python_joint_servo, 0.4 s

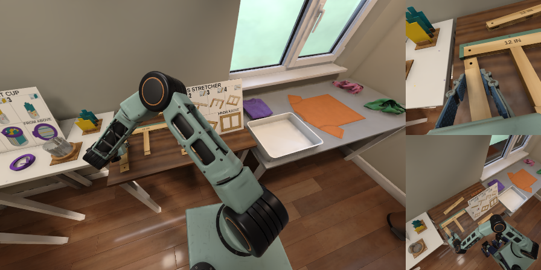R joints -27 60 45 97 -112 59 -60, 490 494 30, 70 17 -70, 25 -97 0, 39. Torso joints 362. Base. Camera -4 123 643, 63 -10 -77, -16 -99 0
arm.servo_j([-0.480, 1.050, 0.786, 1.693, -1.962, 1.026, -1.048])
arm.gripper.move(0.039)
torso.move(0.362)
base.move(0.000, 0.000, 0.000)

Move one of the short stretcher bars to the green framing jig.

arm.servo_j([-0.477, 1.066, 0.774, 1.671, -1.974, 1.008, -1.055])
arm.gripper.move(0.030)
